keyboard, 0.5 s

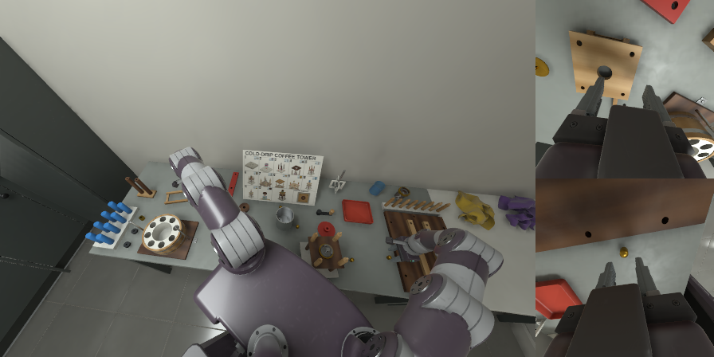R 586 902 206, -1 100 0, -10 0 -99, 38. L -374 883 530, 0 100 0, 17 0 -99, 70. Base. Head 39 54. Camera 965, 0 81 58, 100 0 0

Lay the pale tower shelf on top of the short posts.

R> d1 f1
